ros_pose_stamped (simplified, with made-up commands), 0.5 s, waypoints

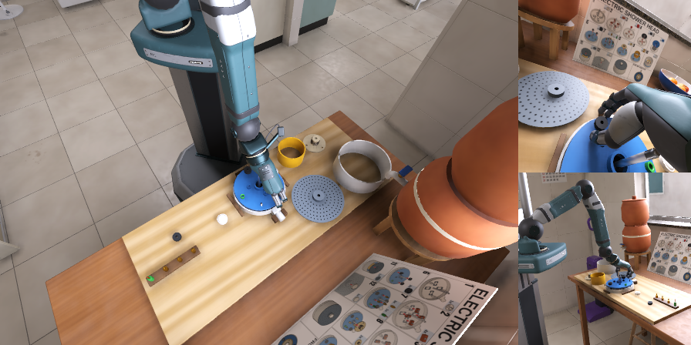R 385 410 69, -13 24 -96, 88 48 0, 37, tips 15 22 124, 24 72 126, 6 76 126. Base. Camera 732 419 748, -51 -10 -86, -23 97 2
pose: {position: {x: 0.3852, y: 0.4105, z: 0.0691}, orientation: {x: -0.505, y: -0.852, z: -0.070, w: 0.118}}
gripper: {position: 0.0371}
thumb: {thumb_x: 0.0151, thumb_y: 0.0219, thumb_z: 0.1242}
index: {index_x: 0.0236, index_y: 0.0717, index_z: 0.1256}
middle: {middle_x: 0.0057, middle_y: 0.0763, middle_z: 0.1258}
base: {forward: 0.0000, left: 0.0000, turn_left: 0.000}

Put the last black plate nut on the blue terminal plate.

pose: {position: {x: 0.4079, y: 0.3975, z: 0.0913}, orientation: {x: -0.508, y: -0.853, z: -0.064, w: 0.101}}
gripper: {position: 0.0345}
thumb: {thumb_x: 0.0151, thumb_y: 0.0213, thumb_z: 0.1242}
index: {index_x: 0.0236, index_y: 0.0717, index_z: 0.1257}
middle: {middle_x: 0.0066, middle_y: 0.0712, middle_z: 0.1254}
